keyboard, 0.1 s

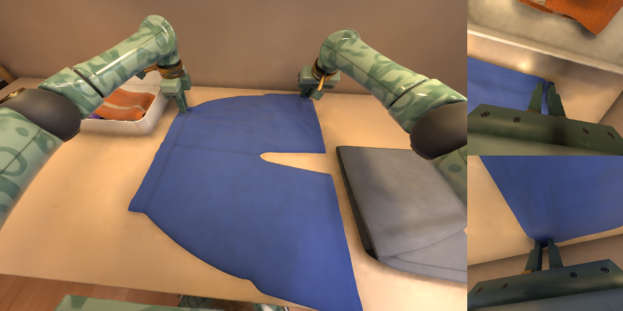R 269 370 541, 3 90 43, -100 -1 9, 12. L -173 373 464, 2 100 0, 6 0 100, 12. Base. Head 5 55. Camera 388, 0 82 57, 100 0 0

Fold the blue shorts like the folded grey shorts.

R> a1 w1 x6 L> s1 x6
